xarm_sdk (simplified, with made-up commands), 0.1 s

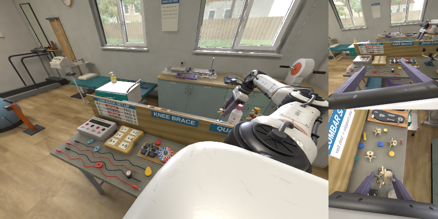R 97 -788 177, 34 8 -94, 21 -98 0, 63. L 403 69 322, 30 -89 -35, -94 -34 6, 128. Base. Head -58 34. Camera 117 -75 598, 44 -70 -56, -85 -53 0
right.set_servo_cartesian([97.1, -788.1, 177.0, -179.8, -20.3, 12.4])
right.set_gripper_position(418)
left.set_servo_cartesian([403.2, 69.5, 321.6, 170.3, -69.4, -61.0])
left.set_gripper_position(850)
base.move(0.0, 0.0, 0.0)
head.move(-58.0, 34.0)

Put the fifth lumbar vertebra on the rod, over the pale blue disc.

right.set_servo_cartesian([97.6, -788.9, 141.0, -180.0, -20.2, 12.4])
right.set_gripper_position(375)
left.set_servo_cartesian([403.4, 69.2, 321.5, 170.2, -69.4, -61.0])
head.move(-57.9, 34.1)
